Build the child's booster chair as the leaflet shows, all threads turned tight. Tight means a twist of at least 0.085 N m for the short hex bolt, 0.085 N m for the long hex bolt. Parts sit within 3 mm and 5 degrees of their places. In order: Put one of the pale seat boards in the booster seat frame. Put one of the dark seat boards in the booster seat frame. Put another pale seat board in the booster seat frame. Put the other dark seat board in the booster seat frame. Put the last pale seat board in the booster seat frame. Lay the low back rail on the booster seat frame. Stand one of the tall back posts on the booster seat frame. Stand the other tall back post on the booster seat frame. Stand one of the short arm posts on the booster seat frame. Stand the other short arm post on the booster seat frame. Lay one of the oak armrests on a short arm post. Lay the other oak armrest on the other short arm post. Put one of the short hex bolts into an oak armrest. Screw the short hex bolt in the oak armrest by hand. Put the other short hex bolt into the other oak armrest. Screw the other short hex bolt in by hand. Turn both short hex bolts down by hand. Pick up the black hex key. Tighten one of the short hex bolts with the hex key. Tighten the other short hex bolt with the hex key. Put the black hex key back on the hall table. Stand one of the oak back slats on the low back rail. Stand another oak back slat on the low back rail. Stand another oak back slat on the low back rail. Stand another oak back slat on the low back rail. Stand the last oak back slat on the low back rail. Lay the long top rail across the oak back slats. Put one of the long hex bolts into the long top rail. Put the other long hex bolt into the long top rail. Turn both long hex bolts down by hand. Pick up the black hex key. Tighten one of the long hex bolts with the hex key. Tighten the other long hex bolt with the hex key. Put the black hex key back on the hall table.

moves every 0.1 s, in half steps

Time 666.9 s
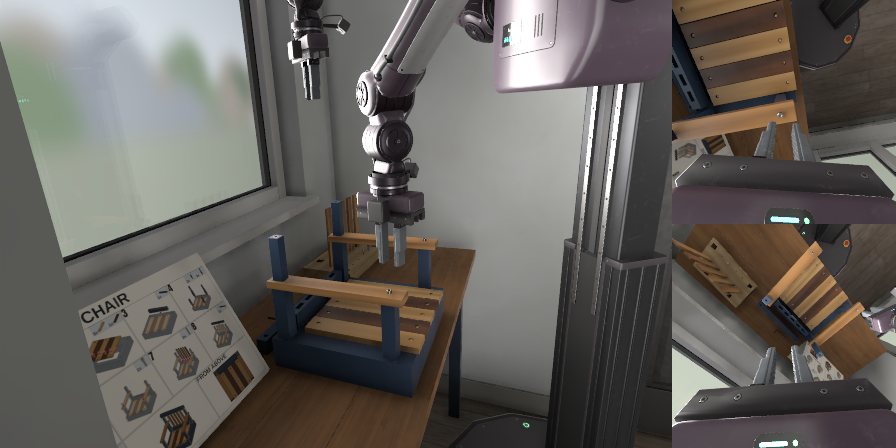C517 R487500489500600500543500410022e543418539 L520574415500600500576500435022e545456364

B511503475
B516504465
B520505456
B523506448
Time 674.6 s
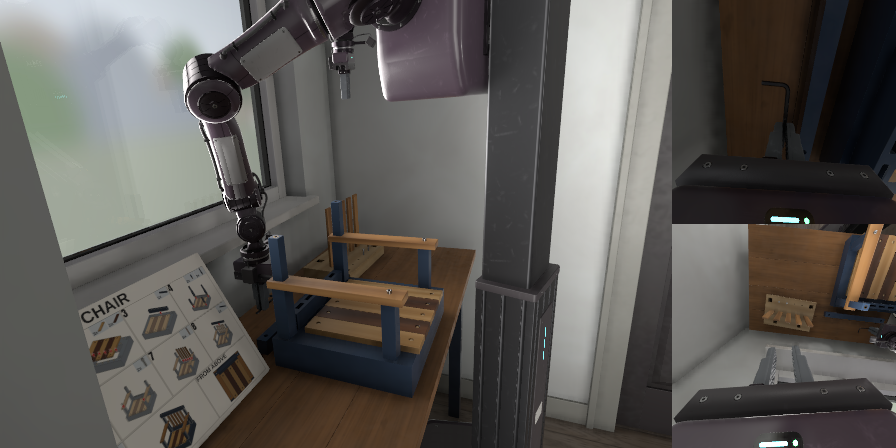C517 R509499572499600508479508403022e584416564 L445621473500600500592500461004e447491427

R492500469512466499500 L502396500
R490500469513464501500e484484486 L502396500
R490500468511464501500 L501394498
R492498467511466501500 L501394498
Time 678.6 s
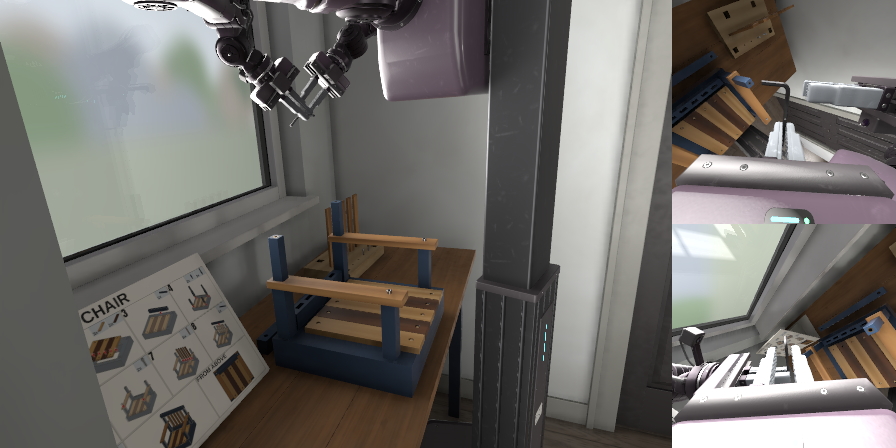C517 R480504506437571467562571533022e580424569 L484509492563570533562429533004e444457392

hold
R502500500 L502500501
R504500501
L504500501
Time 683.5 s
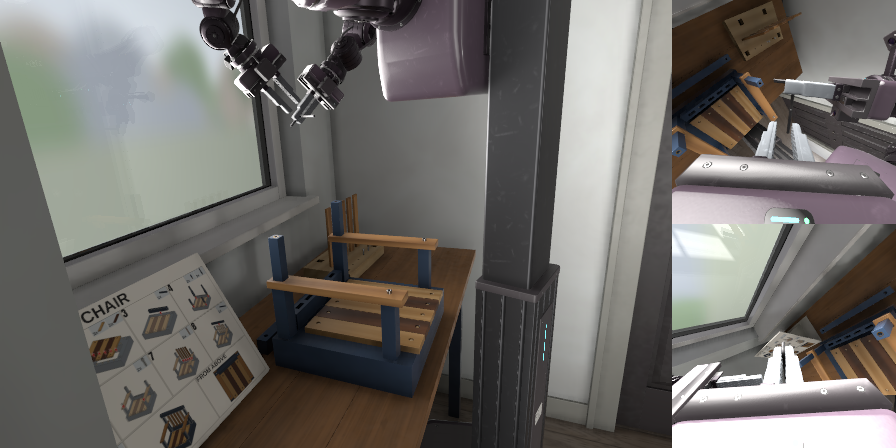C517 R475511504437570467562571533004e571427569 L475502488557576531567435537020e445453390

L463494474481496530500e496462517
L463496474481496530500e499456519
L463496474481496532500e499458521
L462496473481496532500e501456520
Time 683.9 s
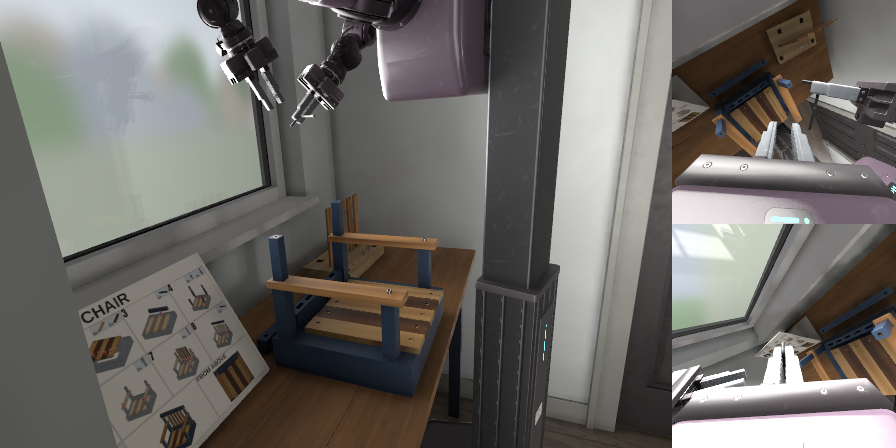C517 R475511504437570467562571533004e571427569 L465502482537590521577457547020e445445393

L462494473481496530500e505444521
L462492473481496530500e511434520
L460492473481496530500e516432523
L463492474483496529500e519436520
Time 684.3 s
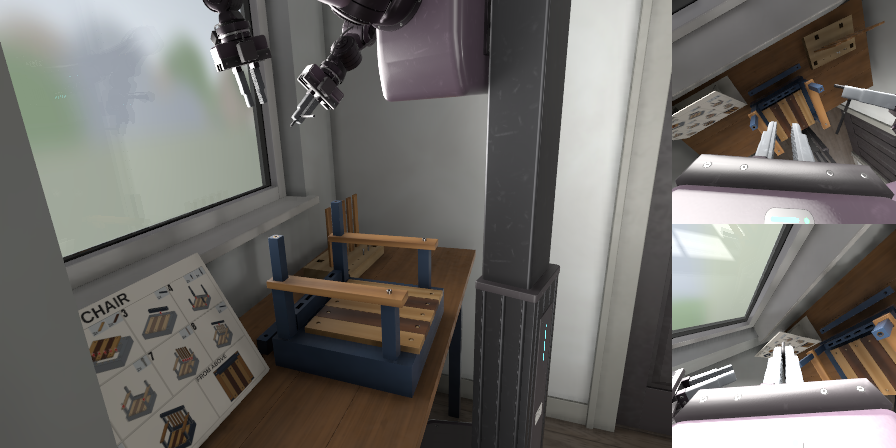C517 R475511504437570467562571533004e571427569 L457500477518598510582480553020e448432396

L470494479486496524500e519446518
L479494483488498518500e513460517
L489496488493498512500e508476515
hold
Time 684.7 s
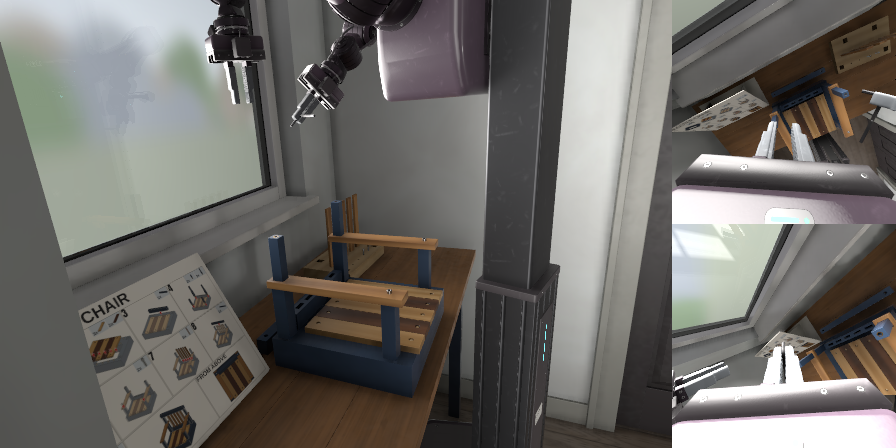C517 R475511504437570467562571533004e571427569 L450499472500600500583499556020e452423399

hold
hold
hold
hold
L506496499
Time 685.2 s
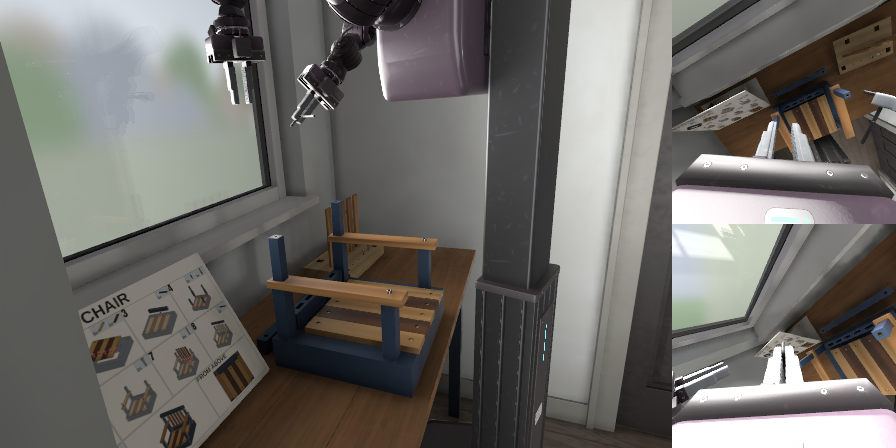C517 R475511504437570467562571533004e571427569 L450499472500600500583500556020e452423399

hold
hold
hold
B497502503
B489507511
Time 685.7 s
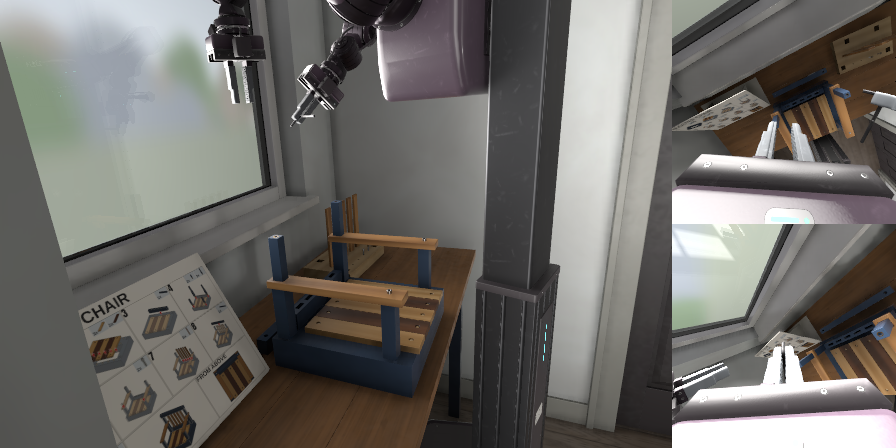C517 R475511503437570467562571533004e571427568 L450499472500600500582500557020e452423398

B478515522
B467523532
B459528540
L503498481 B453531545
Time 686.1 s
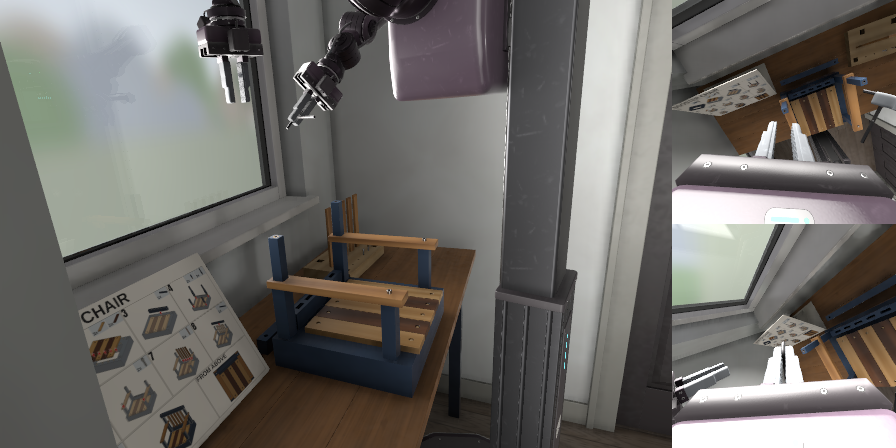C517 R475511480440570461559571538004e564426553 L453499446500600500577500564020e462424371

B450533548
B451533548
B455529544
B461525538
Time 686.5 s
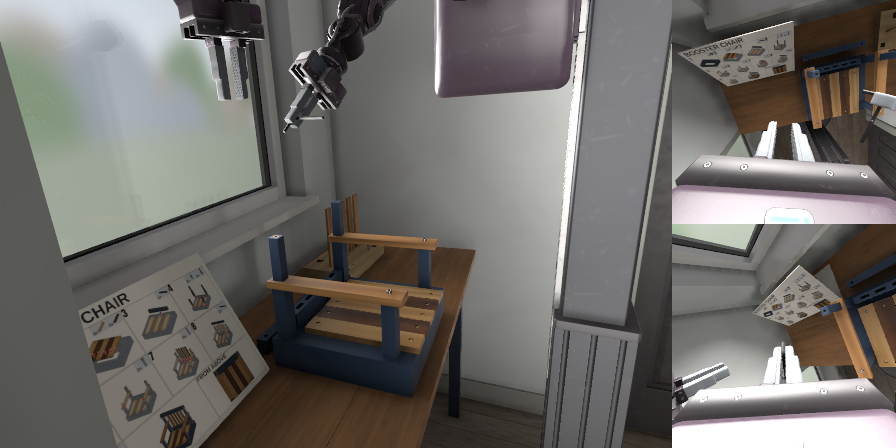C517 R479511439447571454553571547004e557427527 L462499403500600501567499575020e481423333

R501500512 B471520529
B481513520
B492505509
hold
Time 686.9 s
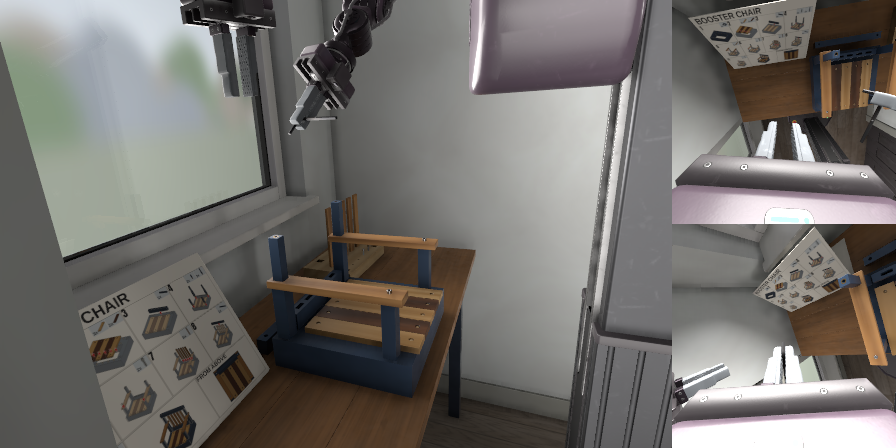C517 R482511423449570450549571550004e555427515 L469499386500600501562499579020e491423318

hold
hold
hold
hold
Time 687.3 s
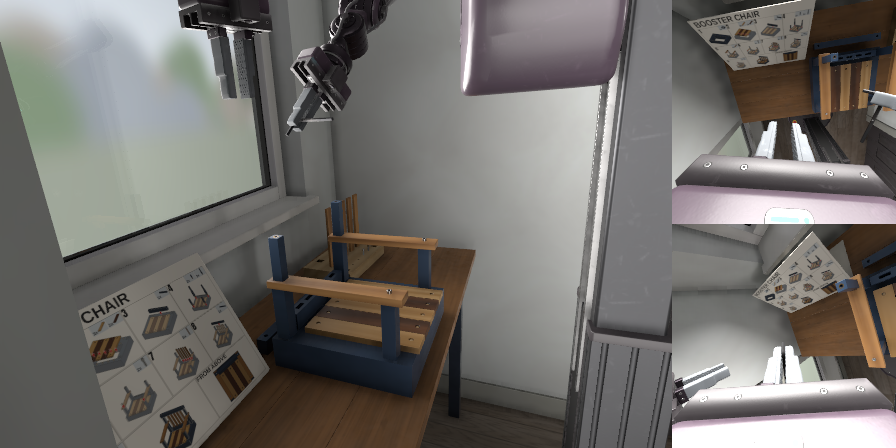C517 R481512426450570450550571549004e554427516 L467499389500600500562500579020e491423318

hold
hold
hold
hold
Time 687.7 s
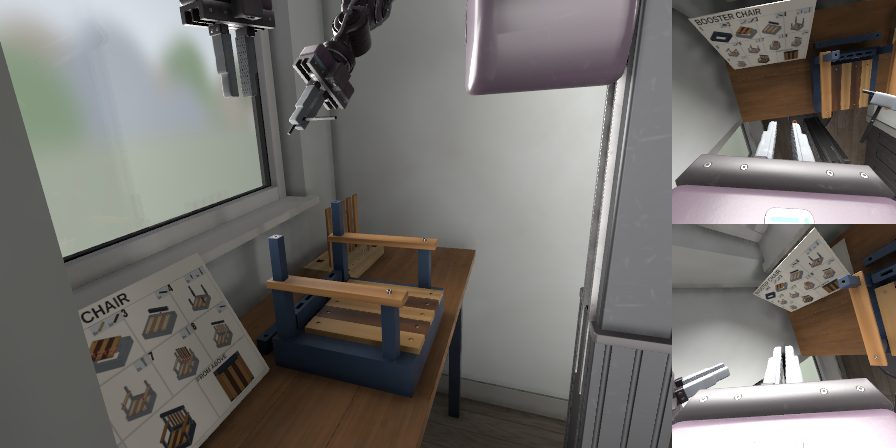C517 R482511424450570450550571550004e554427515 L468499386500600500562500579020e491423317

R513512501505496497500
R528528495513490495500
R542548487518484491500
R550564485524478488500
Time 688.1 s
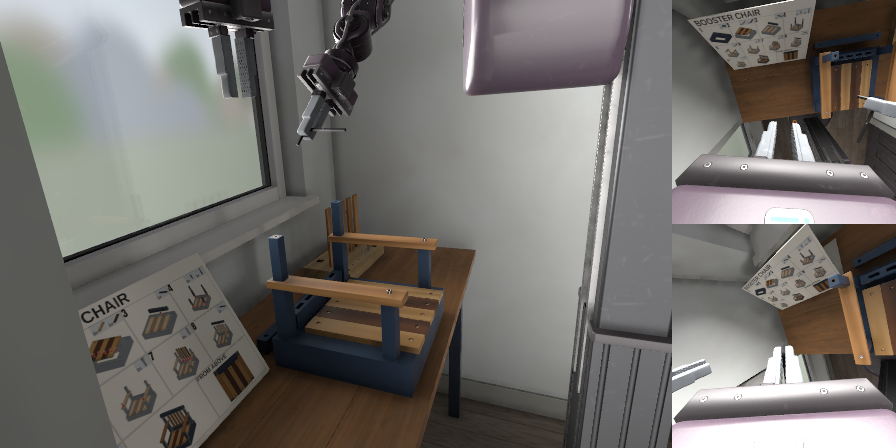C517 R485516424454575452549566557004e551426512 L468499388500600500562500579020e491423317

R552572487528476487500e451494453
R551574489528478487500e447494445
R551572491528478487500e446502443
R551570491526478487500e447508439
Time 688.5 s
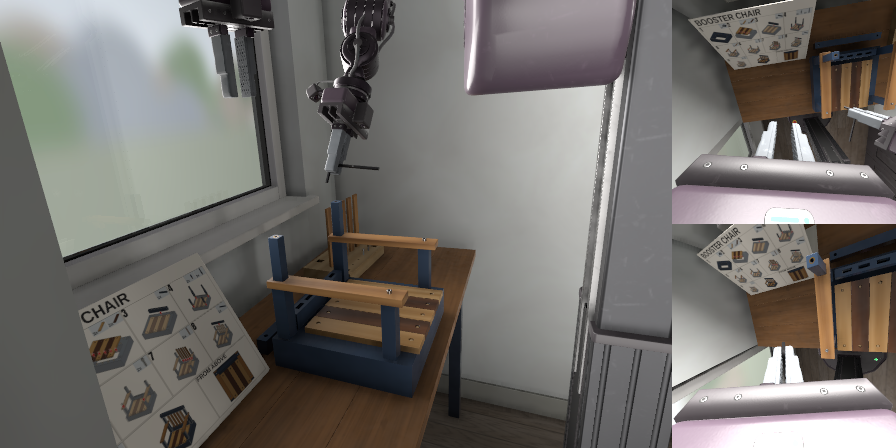C517 R497534420473589464542545579004e539426501 L468499387500600500562500579020e491423317

R554570492526478487500
R554570492528478487500
R553570491528478487500
R551570491528476487500
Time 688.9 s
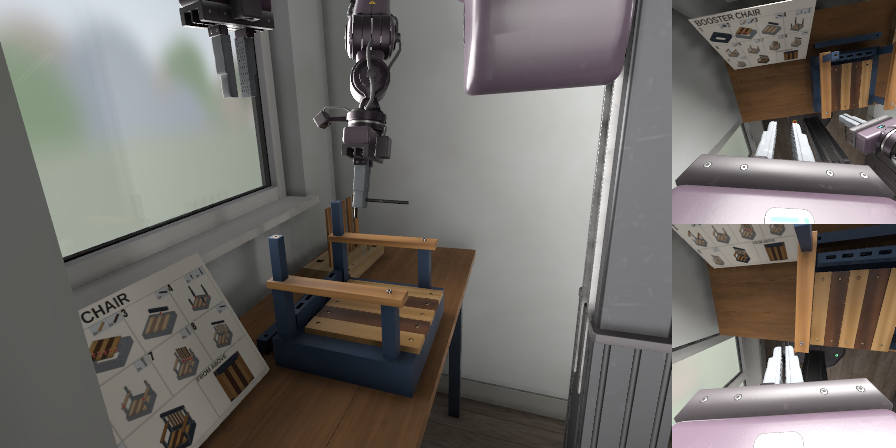C517 R509550418487597480531523592004e527430485 L468499387500600500562500579020e491423317

R552574493526476487500e456550425
R548578494526480487500e460578442
R538584496520484491500e467608469
R528584497513488495500e479618489
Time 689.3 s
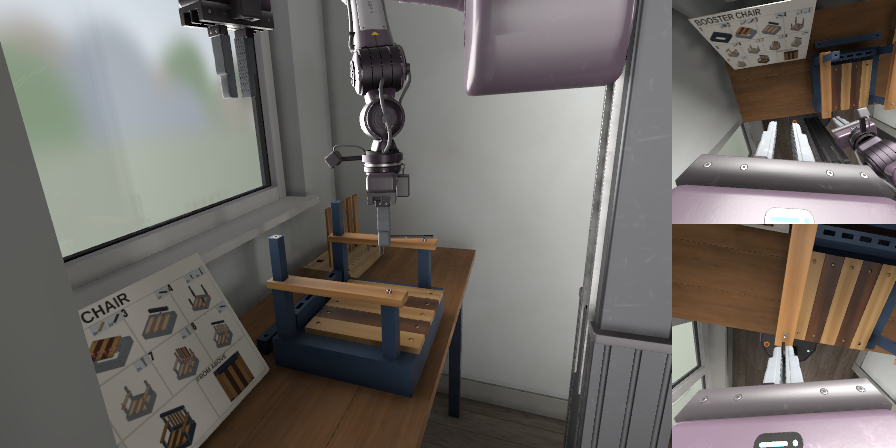C517 R517566416498600495518505598004e519447472 L468499387500600500562500579020e491423317

R516570500e492596500 Le497500503
R509548502502498500500e500566508
R505522503e504536507
R502504500
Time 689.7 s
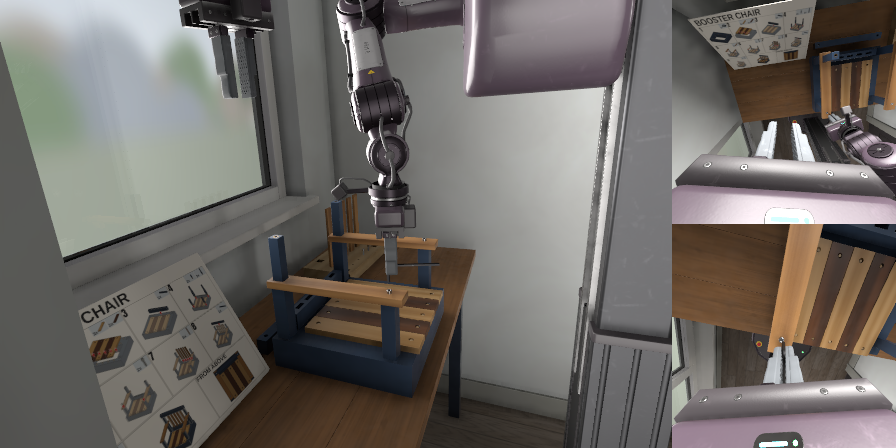C517 R520579416500600500514500599004e518463473 L468499387500600500562500579020e491423317

hold
hold
hold
hold
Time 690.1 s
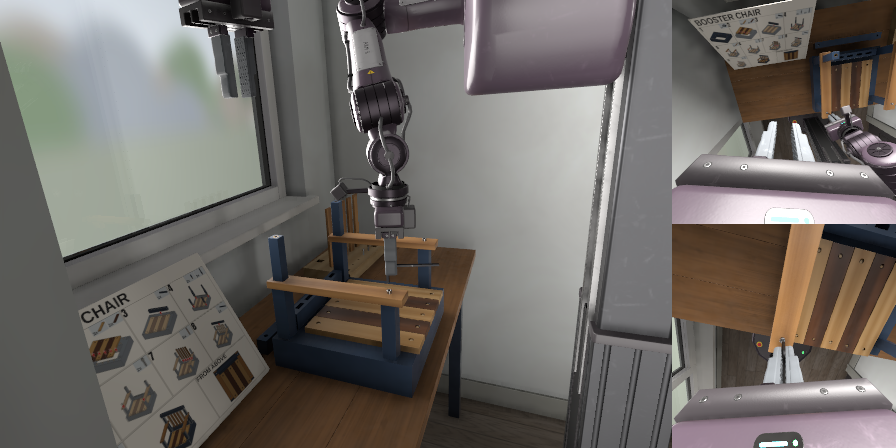C517 R520579416500600500514500599004e518463473 L468499387500600500562500579020e491423317

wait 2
R504500501
R504500501500500500504
R504504499500502500500
R503510497500504500500e503522503
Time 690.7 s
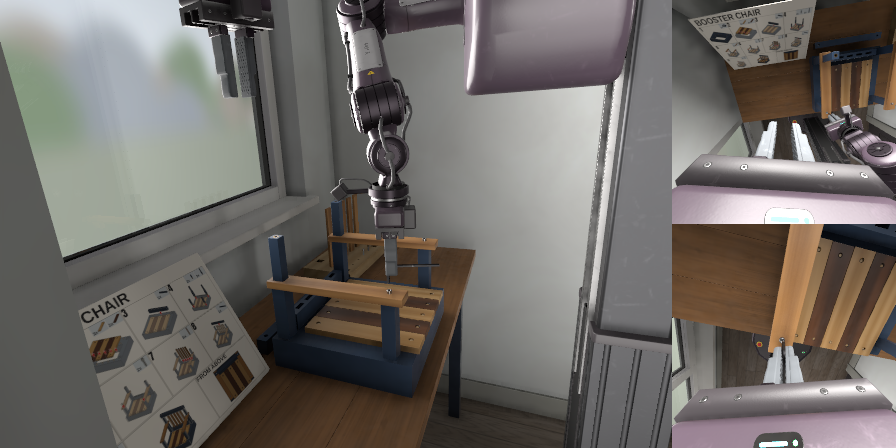C517 R520580416500600500514500599004e518463473 L468499387500600500562500579020e491423317

R505514497500506500500e504530507
R506514499500506500500e504528507
R504510499e505524505
R502506500e504520509
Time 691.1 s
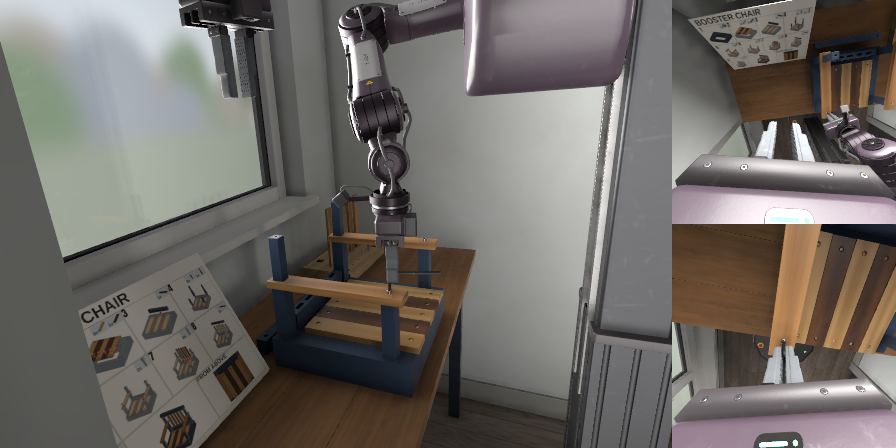C517 R520583415500600500518500598005e519469475 L468499387500600500562500579020e491423317

R504506499e506520507
R502506501e506520507
R504504501e503512505
R504502501500500500500e500502502
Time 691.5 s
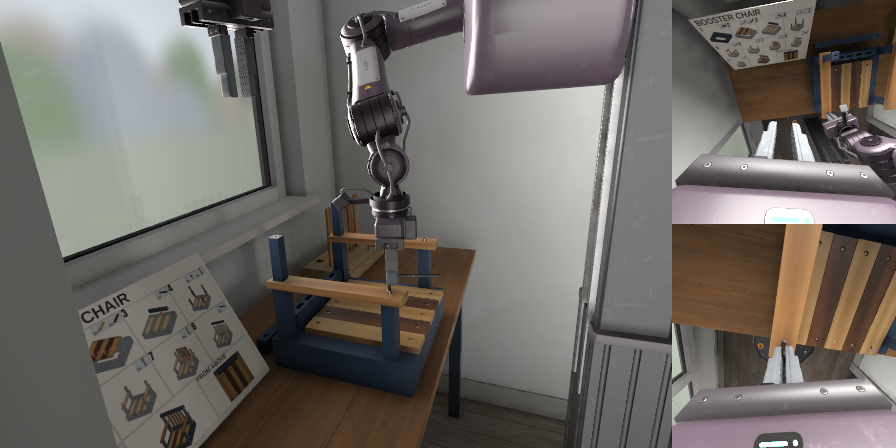C517 R520584415500600500518500598005e520473476 L468499387500600500562500579020e491423317

Re500502500
hold
R504502501500502500500
R504502501500514500500
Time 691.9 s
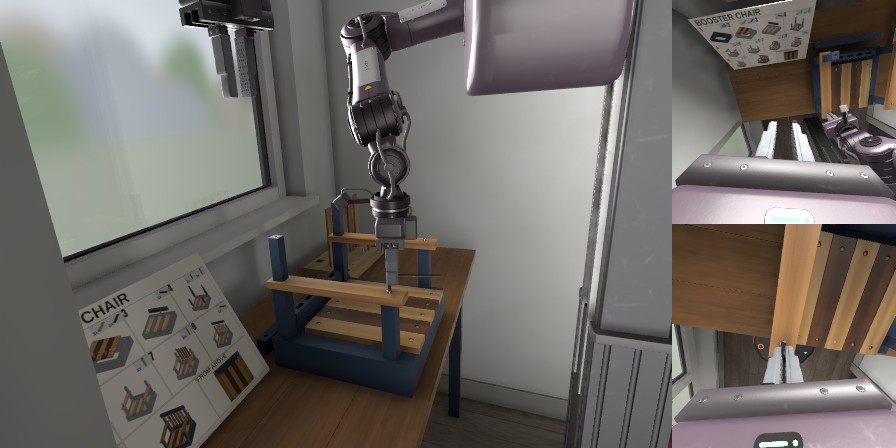C517 R520584415500600500520500598005e520473476 L468499387500600500562500579020e491423317

R504502499500530500500
R504502499500538498500 L504498501
R504502499500538498500
R504502499500538500500
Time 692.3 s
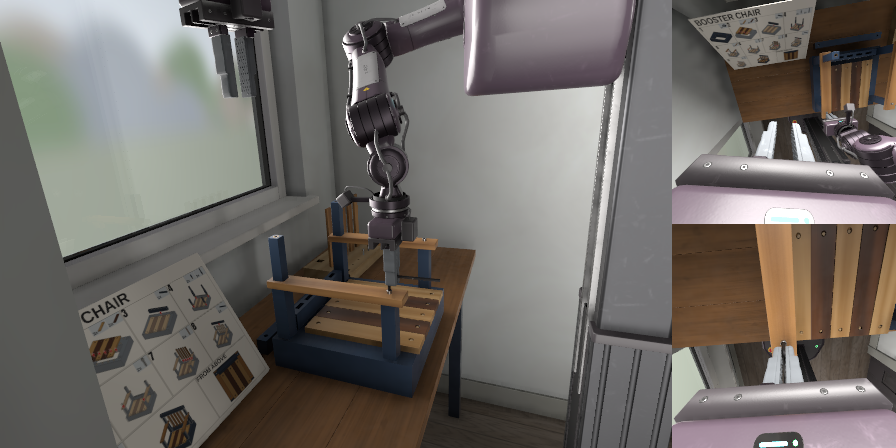C517 R520584415500600500541500591005e521476478 L468499387500600500562500579020e491423317

R504502499500540500500
R502502500500540500500
R502502500500538500500
R504502501500526500500
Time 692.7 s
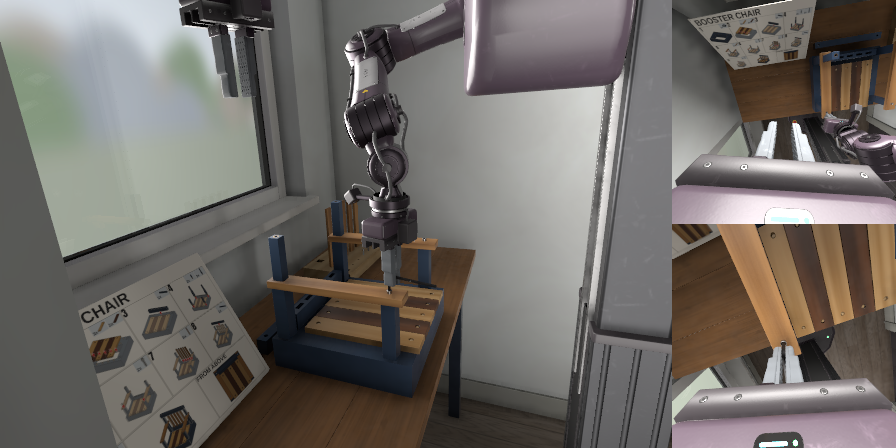C517 R520584414500600500565500576005e522479479 L468499387500600500562500579020e491423317

hold
R504500501501504498500
hold
hold
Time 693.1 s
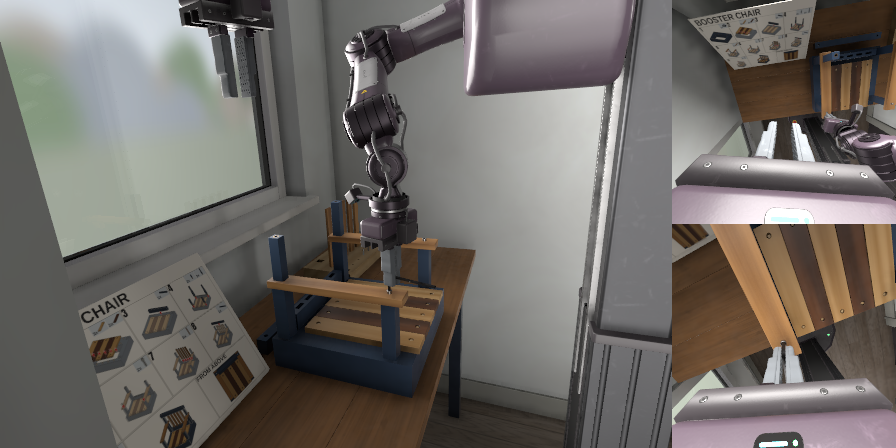C517 R520584414500600500568500573005e522480479 L468499387500600500562500579020e491423317

R504502501500502500510
R504502501500502500509
hold
hold
R502498501
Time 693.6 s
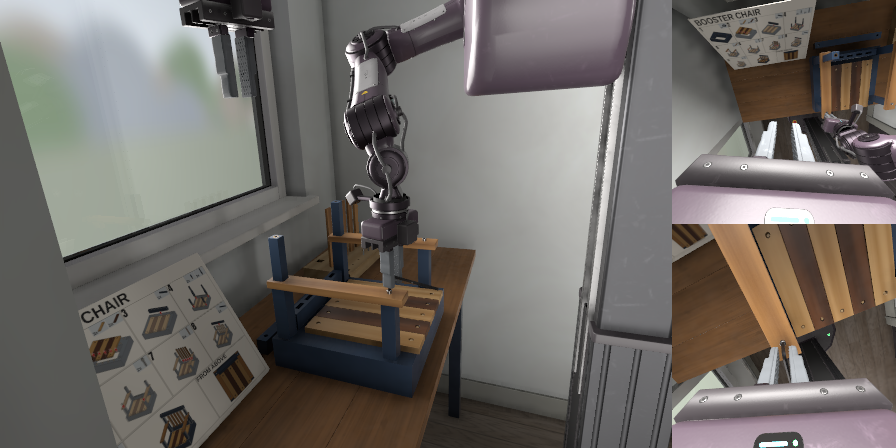C517 R520585414500600500568500573014e522480479 L468499387500600500562500579020e491423317

R504498501500508500500
R506498499500516500500
R507498496500524500500
R507498496500530500500
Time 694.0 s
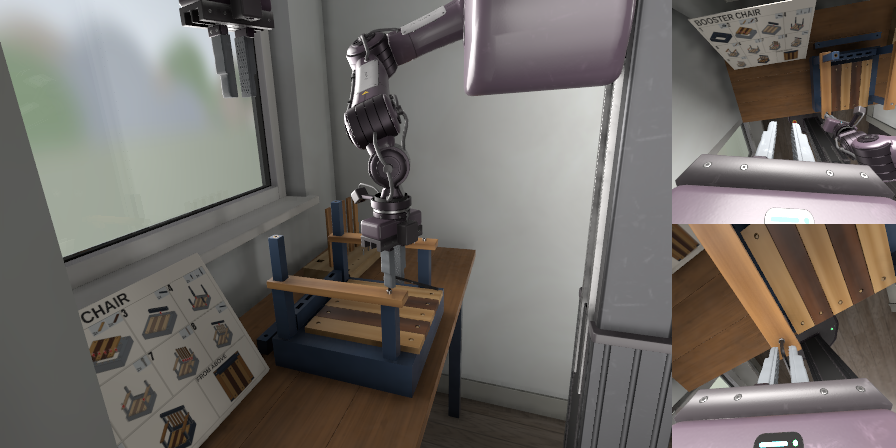C517 R521584414501600500578499562014e523481479 L468499387500600500562500579020e491423317

R509498496500532500500
R511498495500530500500e502506500
R509498496500524502500
R507498496500520502500
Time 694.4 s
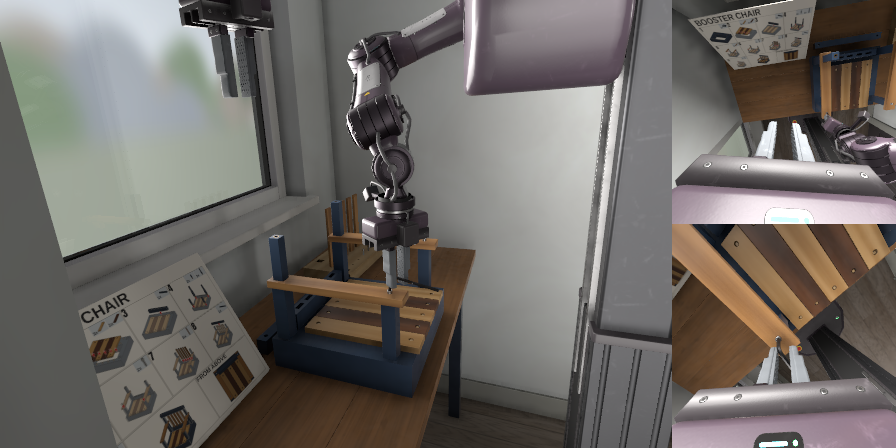C517 R522584413500600501589500545016e523483479 L468499387500600500562500579020e491423317

R505498495498524500500
R503498495498532500500
R501498496500536500500
R500498494500538500497
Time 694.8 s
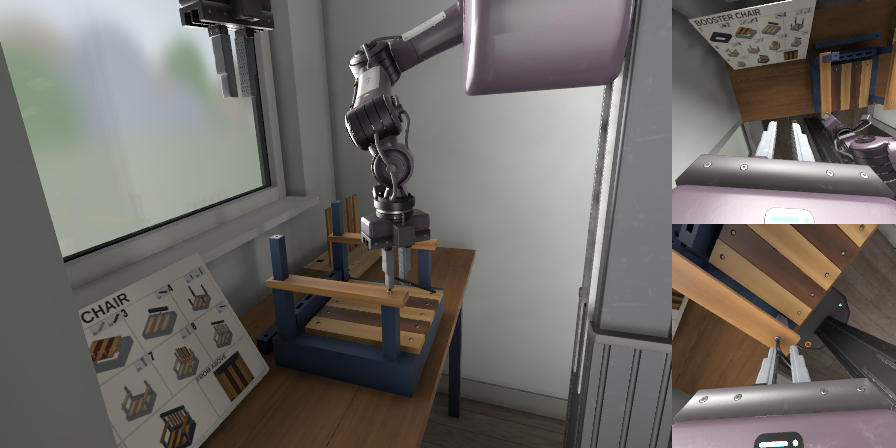C517 R522584412500600500597500523017e524486480 L468499387500600500562500579020e491423317

R500498494500540500500
R501500496500540500500
R499500496498540500500
R499500496498540500500
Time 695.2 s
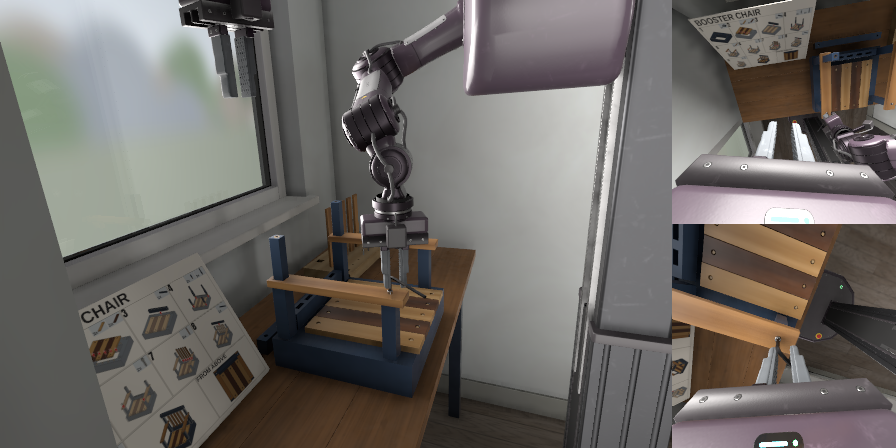C517 R521584411500600500600500494017e526489480 L468499387500600500562500579020e491423317

R500500498500540498500
R500500498500540498506e502506500
R499500496500540500500e495490495
R498500499500540500500e492486494
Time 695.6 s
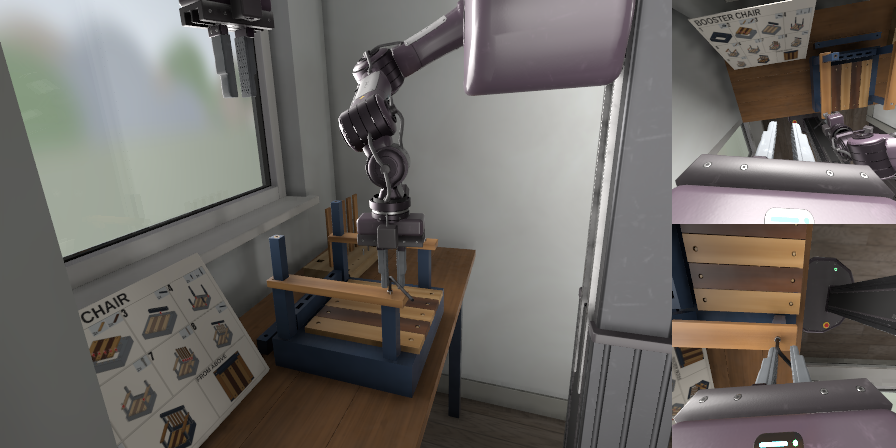C517 R520584411500600500594500467017e526489480 L468499387500600500562500579020e491423317

R498500499500540500500
R498500499500540500500
R498500499500540500500
R498500500500540500500e500500500
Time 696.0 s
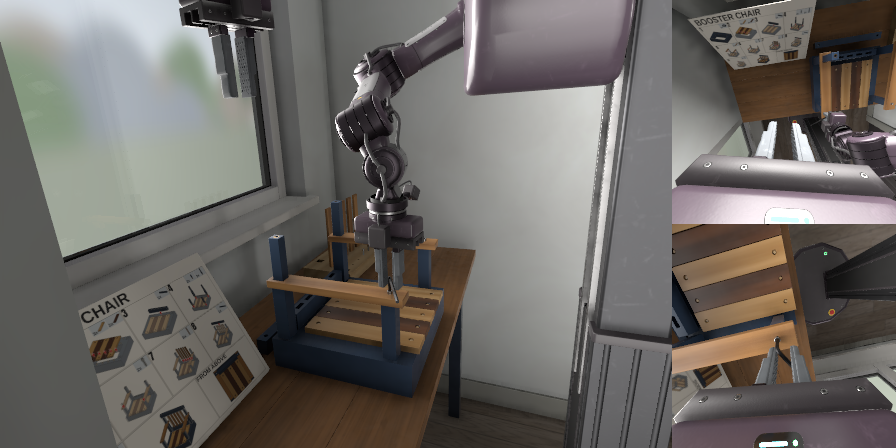C517 R519584411500600500582500442018e526490480 L468499387500600500562500579020e491423317

R500500500500536500500e493488498
R500500500500532500500
R502500500500528500500
R502500500500526500504
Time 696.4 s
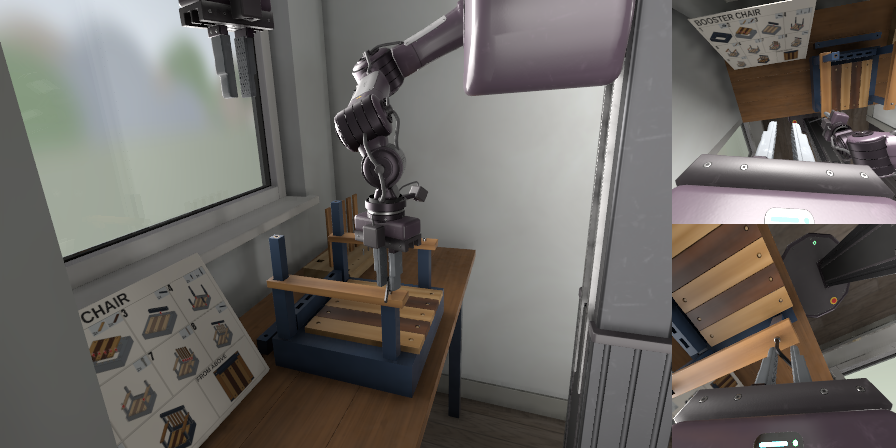C517 R518584411500600500568500427019e526489480 L468499387500600500562500579020e491423317

R502500500500522500500
R504500499500516500500
R504500499500512500500
R504500499500512500500
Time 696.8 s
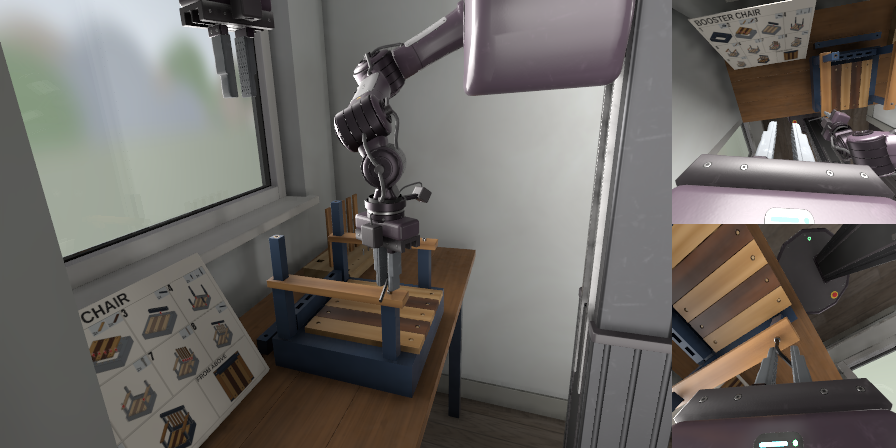C517 R518584411500600500562500422019e526490480 L468499387500600500562500579020e491423317

R504500499500512498500
R504500499500512498500
R504500499500512500500
R504500499500512500500
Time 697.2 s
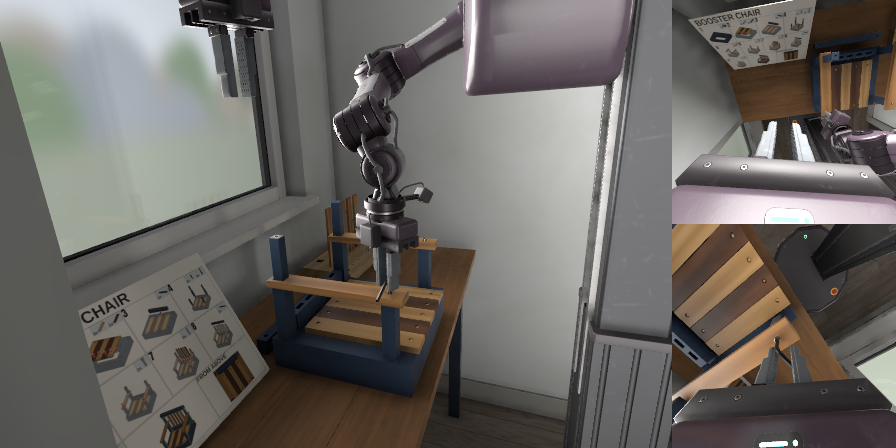C517 R517584411500600500557500418019e527491480 L468499387500600500562500579020e491423317

R504500499500512498500e500498498
R504500499500514498500
R504500499500514500500
R506500499500512500500
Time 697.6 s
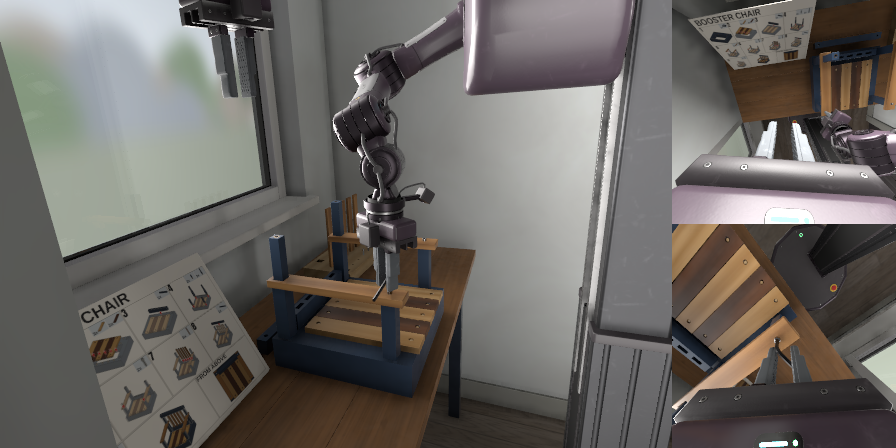C517 R517584411499600500551500414019e527491480 L468499387500600500562500579020e491423317

R504500499500518498500e498494499
R504500499500524498500e493486496
R504500499500522500500
R506500499500516500500
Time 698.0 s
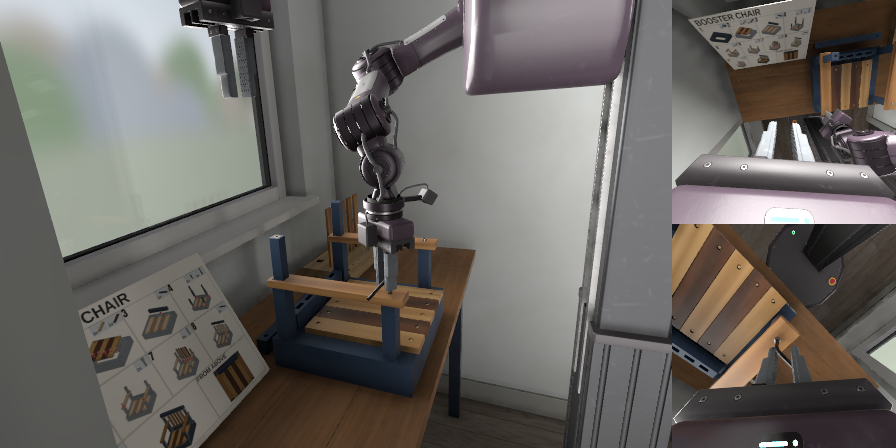C517 R517584411499600500541500409019e526489480 L468499387500600500562500579020e491423317

R506500499500514498500
R506500499500514498500
R506500499500512498500
R506500499500512498500
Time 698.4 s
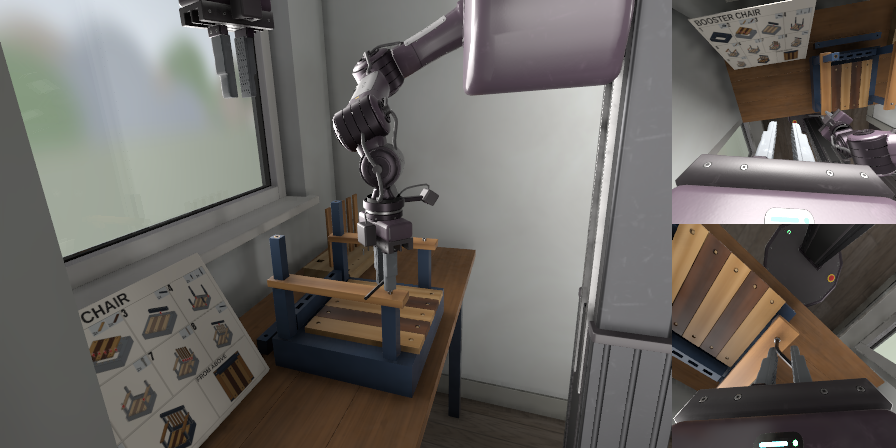C517 R517584412499600500536500407019e526489480 L468499387500600500562500579020e491423317

hold
hold
R506500499500492498510
R504500501500478498504
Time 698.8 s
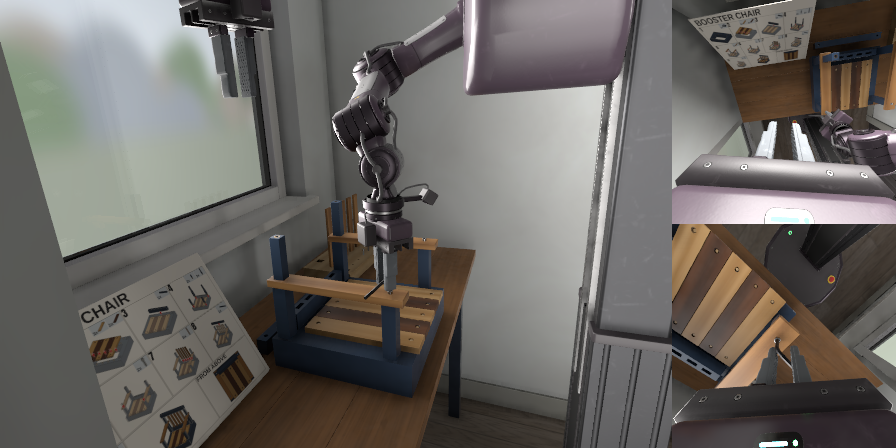C517 R517584412500600500540500409018e526489480 L468499387500600500562500579020e491423317

R504500501500472500500e493486496
R502500501500470500500
R502500501500470498500
R503500505500470500500
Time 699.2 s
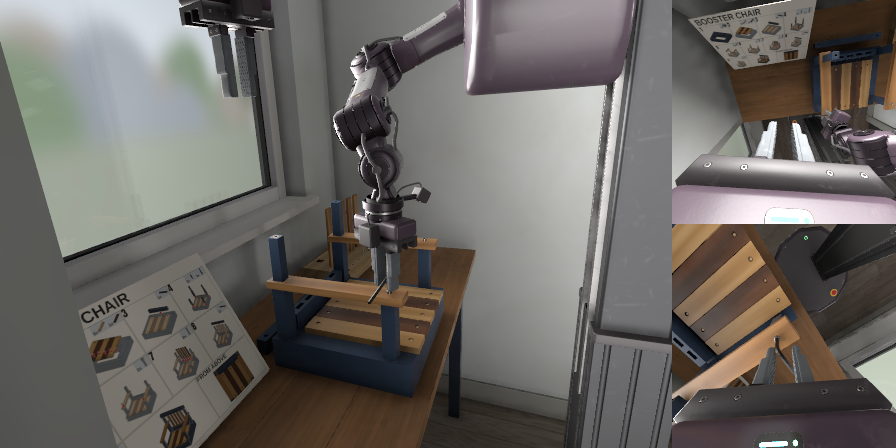C517 R517584412500600500558500419023e525487479 L468499387500600500562500579020e491423317

R504500507500468500500
R506498507500468500500
R506498507500468500500
R506498507500468500500
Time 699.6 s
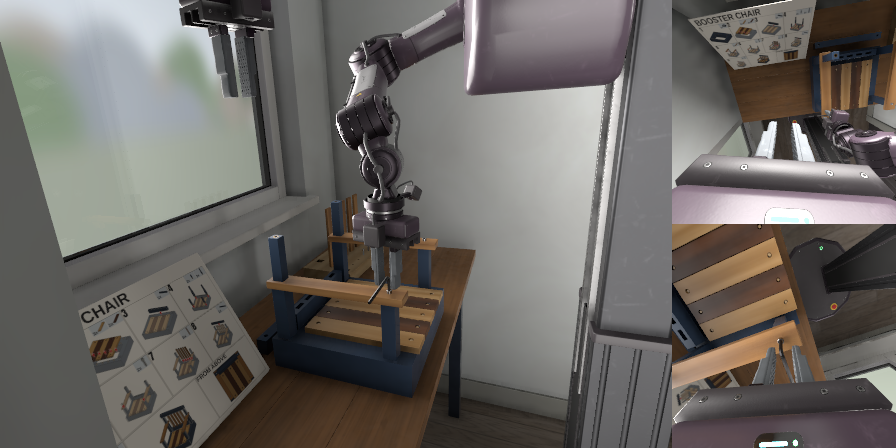C517 R518584413500600500577500436023e524485480 L468499387500600500562500579020e491423317

R506498509500468500500
R506500509500470500500e494484501
R505500505500482500500
hold
